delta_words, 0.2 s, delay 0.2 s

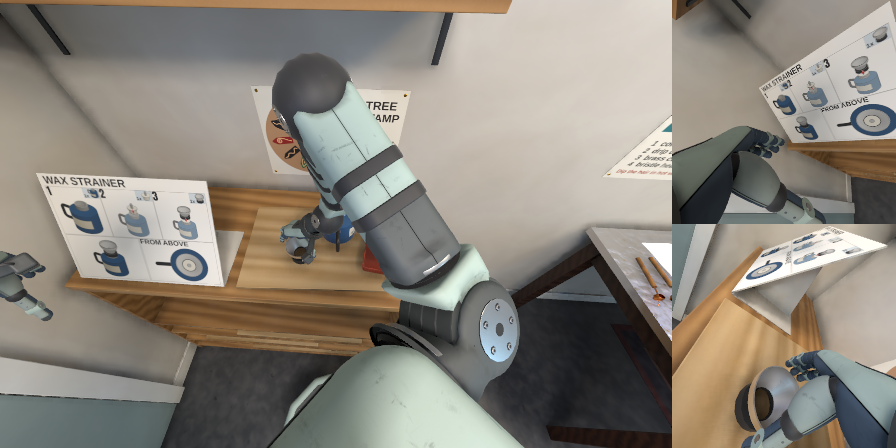R -106 590 371, 1 100 -1, -86 1 52, 81, tips 13 -12 102, 18 93 102, 3 92 104, -11 91 102. L -457 362 148, 0 100 0, 69 0 -72, 81, tips 13 10 103, 18 -89 104, 3 -89 105, -11 -90 102. Base. Head -44 52. Camera 660, 0 79 61, 100 0 0

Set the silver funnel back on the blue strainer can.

R down 1 close 22t499510503i500487503m500488502r500490501 L right 0 B500500500
